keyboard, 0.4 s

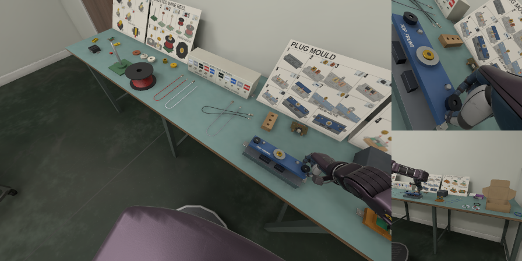R 397 528 183, 0 100 -1, 18 1 98, 15, tips 10 21 104, 12 60 106, 6 38 53, -9 36 47, -18 35 43. Base. Camera 600, 0 83 55, 100 0 0

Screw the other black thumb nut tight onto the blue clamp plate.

> q22 z7 thumb 1 -3 0 index 1 3 -1 middle 0 -1 9 ring 0 -1 7 little 0 -2 5
